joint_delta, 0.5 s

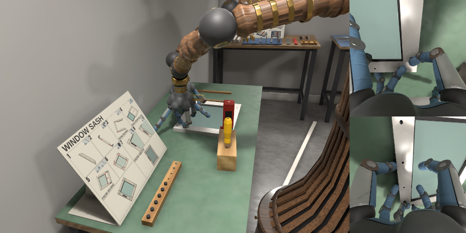R joints 20 78 -114 69 98 -70 -80, 697 -77 30, -23 3 -97, -60 78 16, 84, tips 0 -52 179, 52 0 179, 0 52 179, -52 0 179. L joints 20 82 -121 81 86 -59 12, 700 61 24, 0 0 -100, -61 79 0, 16, tips 0 17 159, 144 0 159, 0 -18 161, -145 0 158. Torso joints 469. Base. Camera 442 1147 653, 23 -86 -46, -97 -23 -6

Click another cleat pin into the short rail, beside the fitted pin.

R499500501498502498498498t500502499i499500500m500499500r502502499 L500493497494494508498511t500508510i502500498m500497503r499500499 T499 B500500500
